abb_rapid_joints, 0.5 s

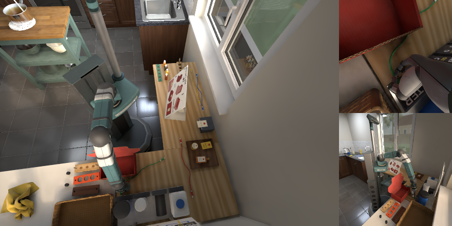R joints 41 66 87 15 -107, 462 -394 794, -12 -66 -74, 42 64 -64, 0, tips 21 38 105, 20 55 107, 6 45 63. Torso joints 736. Base. Camera 661 -209 2037, -23 38 -89, 78 62 6
MoveAbsJ [40.7,66.1,87.1,14.6,-107.1], vmax, fine, tool0;
g_MoveTo 0.0;
Set_thumb [20.5,37.8,104.9];
Set_index [20.4,55.2,107.2];
Set_middle [6.2,44.7,62.9];
Set_torso [736.1];
Set_base [0.0,0.0,0.0];

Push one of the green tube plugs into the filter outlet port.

MoveAbsJ [40.6,66.5,85.0,15.9,-106.8], vmax, fine, tool0;
g_MoveTo 0.6;
Set_thumb [19.8,50.4,98.8];
Set_index [21.1,41.9,100.1];
Set_middle [6.2,44.4,62.9];
Set_base [0.2,0.0,0.0];
